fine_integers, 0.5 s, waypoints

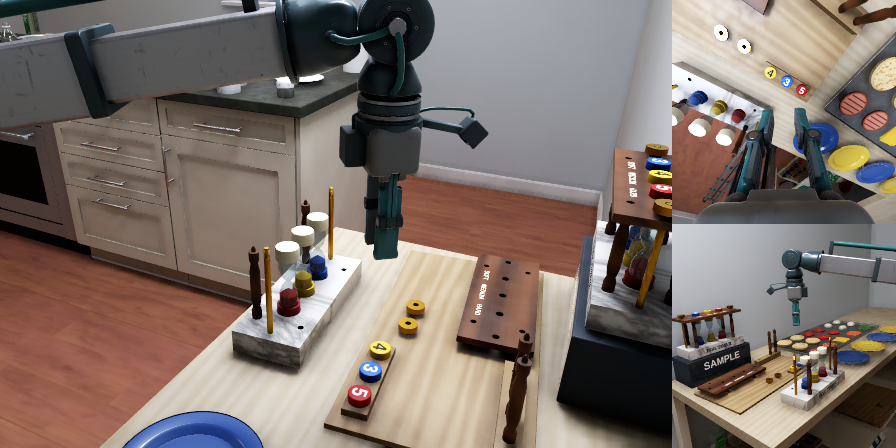R 754 306 206, 0 0 -100, 60 -80 0, 26. Base. Camera 936 -220 488, -37 82 -43, 91 42 1
75366,30584,20650,29806,9888,-68,2553,0,0,0

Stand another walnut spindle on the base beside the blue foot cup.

89282,29299,18754,28084,14095,-9,2551,-3,1,-1
